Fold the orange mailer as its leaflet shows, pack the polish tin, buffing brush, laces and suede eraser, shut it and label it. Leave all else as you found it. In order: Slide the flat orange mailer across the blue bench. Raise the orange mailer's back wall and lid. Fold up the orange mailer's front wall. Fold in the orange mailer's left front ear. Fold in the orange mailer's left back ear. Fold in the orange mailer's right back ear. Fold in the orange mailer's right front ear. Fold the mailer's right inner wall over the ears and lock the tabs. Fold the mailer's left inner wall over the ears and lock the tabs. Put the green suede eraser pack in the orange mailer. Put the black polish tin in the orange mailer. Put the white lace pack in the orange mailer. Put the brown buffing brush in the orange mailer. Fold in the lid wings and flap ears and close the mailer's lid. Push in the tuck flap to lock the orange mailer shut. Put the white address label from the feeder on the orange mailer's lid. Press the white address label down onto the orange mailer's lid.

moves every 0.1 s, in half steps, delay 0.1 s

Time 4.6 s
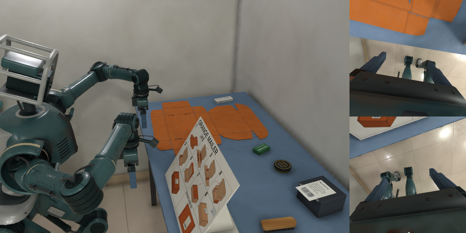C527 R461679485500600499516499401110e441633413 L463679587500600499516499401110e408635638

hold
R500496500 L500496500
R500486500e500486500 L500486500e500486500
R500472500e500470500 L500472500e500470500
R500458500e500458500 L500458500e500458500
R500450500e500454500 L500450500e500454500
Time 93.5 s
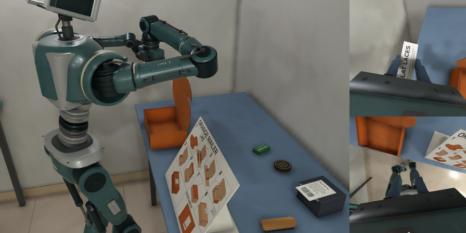C527 R477618562500600500565500424034e525581506 L468647702553571546533532411038e365607663

B475461553
B476463550
B477464549
B478465546
B479468543
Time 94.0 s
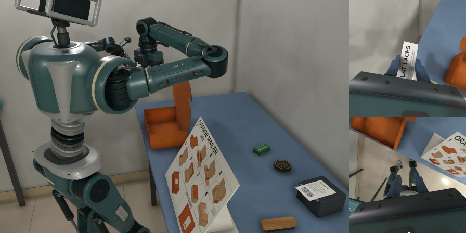C527 R475618551500600500580500440034e535581506 L437647686543571556551532420038e343607623

B480471539
B482474536
B485477532
B487480528
B488483523
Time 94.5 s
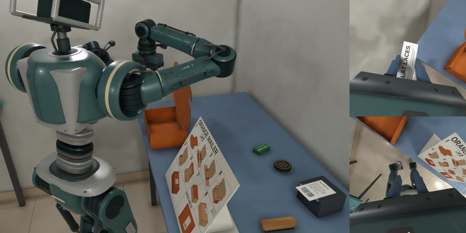C527 R476618543500600500587500451034e540581507 L419647672535571562562532428038e335607599

B490486518
B493490513
B496494509
hold
hold
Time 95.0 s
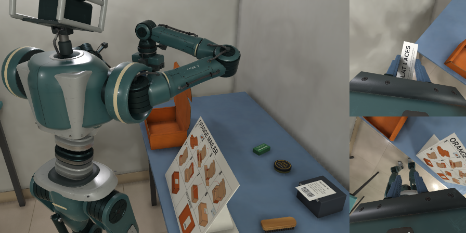C527 R476618540500600500590500456034e541581508 L413647666531571563565532432038e333607590

hold
hold
hold
R522510503501502498532 L495514487
R549522509504504498500 L486532471
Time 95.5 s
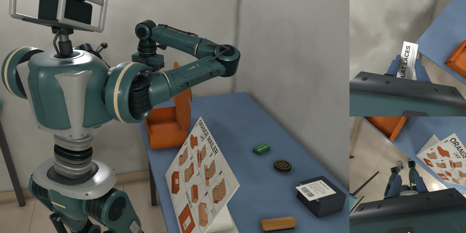C527 R477619541501600500590499456035e542581507 L412648666531571563565532432038e332607590

R580534514505506496500 L478550454
R601542518507508493500 L475560444
R612550521508508491500 L476556450
R613554522510508492500 L482542463
R614556525510510492500 L489522480
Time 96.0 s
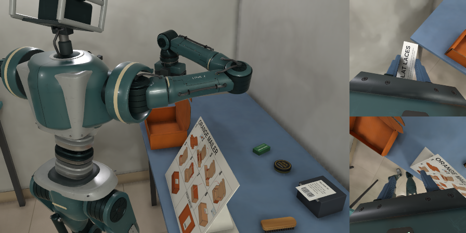C527 R503631545506600506586498450066e549591487 L406661654531571563565532432038e324610583

R610556527510510492500
R608560530510510492500
R605564531511510491500 L502500501
R604566532511510491500e501510470
R603568534511510491500e500512483
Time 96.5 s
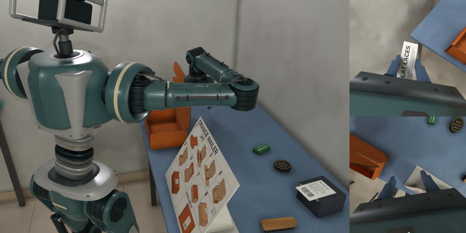C527 R529645551513598513582497443066e551596476 L406662653531571563565532431038e324610583

R600570535512512489500
R599574536512512489500
R598574538512512489500
R595576538512514489500
R592578539515514489500
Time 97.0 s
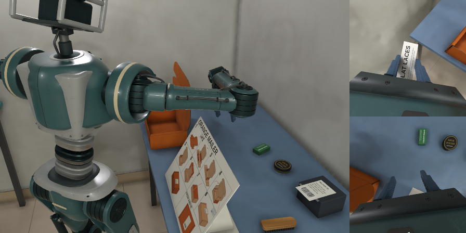C527 R555665560523595520575496434066e550601474 L406662653531571563565532431038e324611583

R592578539516514487500
R594578536516514487500
R596576534516516487500e488532538
R596572530519518486500e486534541
R595566524519518486500e483536542
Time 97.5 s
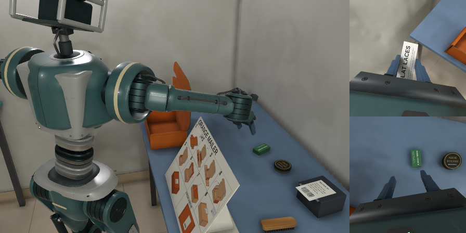C527 R583687569538588529564497423066e548611484 L406662653531571563565532431038e324610583

R579552515516514487500
R558536511512510489500
R532518507
R511504505504504498500
hold
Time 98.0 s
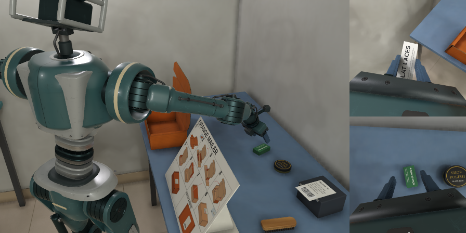C527 R596696571547582533557500418066e545617490 L406662653531571563565532431038e324610583

hold
hold
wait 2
R498500503
hold
hold
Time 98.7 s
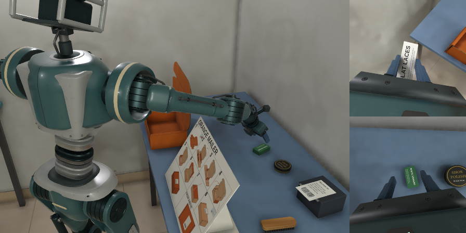C527 R596696571547582533557500418066e545617491 L406662653531571563565532431038e324610583

hold
R503522502
R507544505500498500500
R508556506
R510552507
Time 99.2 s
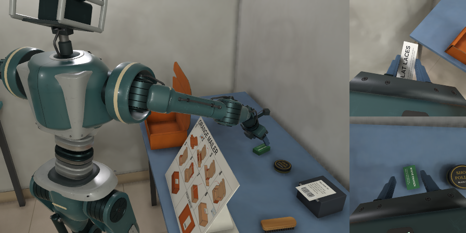C527 R597703572547582533558500418066e542621495 L406662653531571563565532431038e324611583

R508544506
R507532505
R503516502
hold
hold
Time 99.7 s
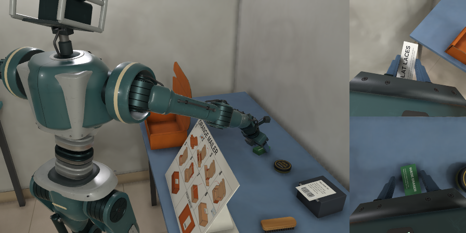C527 R598710573547582533558500418066e537626501 L406662653531571563565532431038e324610583

R501500498500500500469
hold
hold
hold
hold
hold
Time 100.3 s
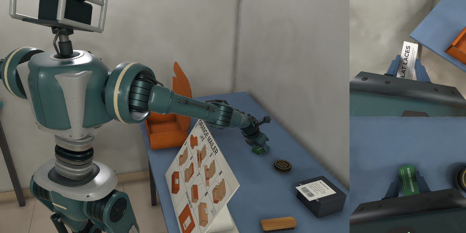C527 R599710573547582533558500418039e538626501 L406662653531571563565532431038e324611583

R500496500
R500480500500500500493
R500460500500500500504
R500438500
R499426502
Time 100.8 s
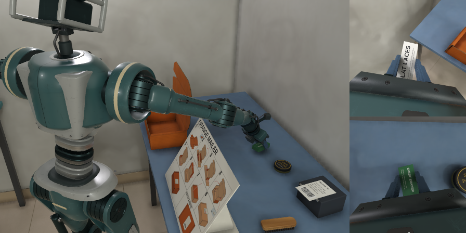C527 R599703573547582533558500418039e541622496 L406662653531571563565532431038e324611583

R499434502e523460474
R500448500e517468482
R500470500e508482491
hold
hold
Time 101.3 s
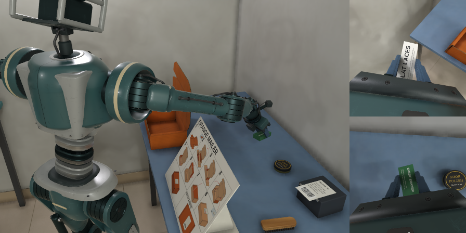C527 R598691573547582533558500418039e545615492 L406662653531571563565532431038e324610583

hold
hold
R482484490501502503500
R460464480499502504500
R437440469500504507500
R419424462499504509500
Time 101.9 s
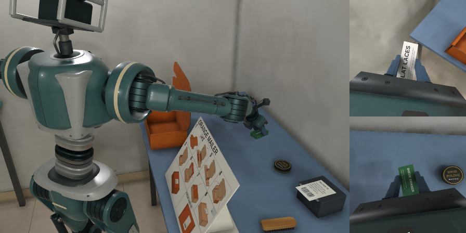C527 R593687570546583532557501418039e547613488 L406662653531571563565532431038e324610583

R410416458499506509500
R407418458498506511500
R406420457499506512500
R403422458498506513500
R400422458498508513500
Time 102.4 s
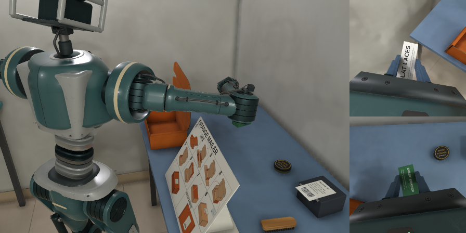C527 R566663559539587530551506414039e550602468 L406662653531571563565532431038e324610583

R399424460497508512500e503468475
R396428460497508515500e500476486
R392432463497508515500e502480494
R386440468498510518500
R382446477498512518500
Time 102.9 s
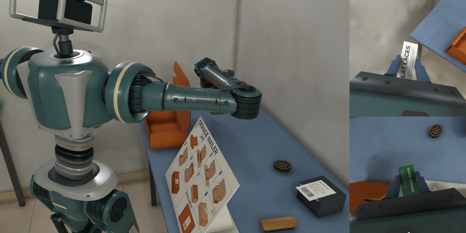C527 R542646550532591527544511411039e550597464 L406662653531571563565532431038e324610583

R376458490495512518500
R373476508491512516500
R385504533489512512500
R398530556489512509500
R418554574488512507500e465522629
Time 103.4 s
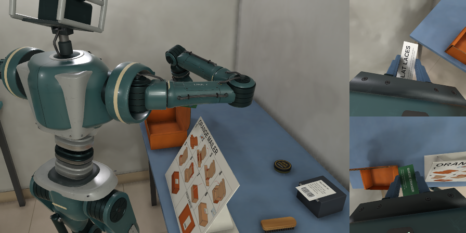C527 R509641555522596517531510405039e548598491 L406662653531571563565532432038e324610583

R437566585491510506500
R457574592492508504500
R469580595494506505500
R478584596495506504500
R485584596498506503500
